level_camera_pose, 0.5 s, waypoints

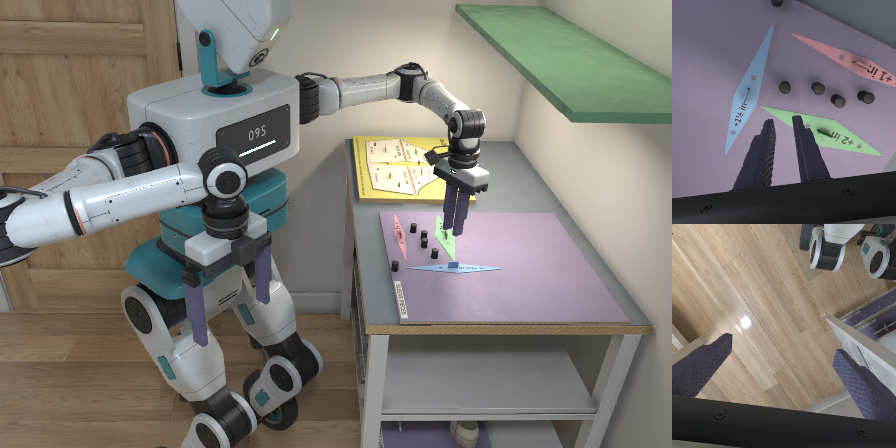R -151 629 768, 0 100 0, 62 0 79, 128. L 298 712 1214, 0 100 0, -55 0 84, 22. Base. Camera 795, 1 51 86, 100 -3 0
R462657442500600500562500579128 L575678554500600500445500584022 B500500500

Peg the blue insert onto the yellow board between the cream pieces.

L575683541500600500495500600022
